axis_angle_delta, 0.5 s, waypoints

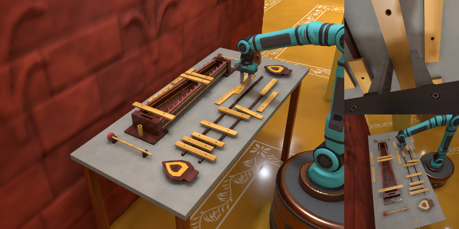R 464 -374 830, 0 0 -100, 89 -46 0, 29. Base. Camera 644 1367 1800, 11 -82 -56, -99 -10 -5

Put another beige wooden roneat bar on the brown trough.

position: 17.2 11.2 6.2; rotation: 0.00 0.00 1.00 33.3; gripper: 0.0
base: 0.0 0.0 0.0
